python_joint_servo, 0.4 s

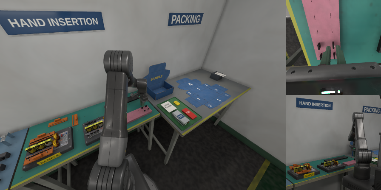R joints 37 49 77 0 54 -126, 465 -385 70, 0 0 -100, 100 -1 0, 13. Torso joints 447. Base. Camera -95 -47 701, 67 -41 -62, -52 -85 0
arm.servo_j([0.642, 0.856, 1.346, -0.002, 0.941, -2.204])
arm.gripper.move(0.013)
torso.move(0.447)
base.move(0.000, 0.000, 0.000)

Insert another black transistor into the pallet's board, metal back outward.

arm.servo_j([0.641, 0.857, 1.352, -0.004, 0.932, -2.200])
